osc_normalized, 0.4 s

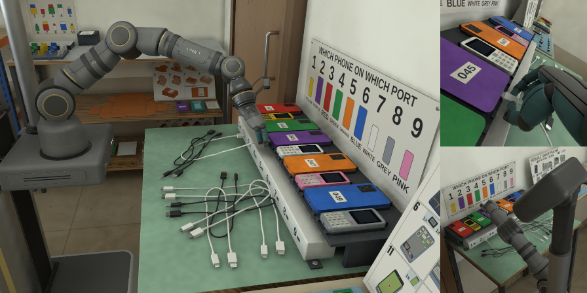R 624 -204 65, 34 -2 -94, -3 -100 1, 1, tips 12 29 90, 16 47 92, 6 38 52. Base. Camera 377 -1024 502, 14 88 -46, 99 -15 1

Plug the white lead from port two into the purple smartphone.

[0.003, 0.005, 0.013, 0.000, 0.000, 0.000, 1.00, -0.002, -0.021, 0.018, -0.006, 0.018, 0.019, 0.000, 0.000, 0.000, 0.000, 0.000, 0.000]
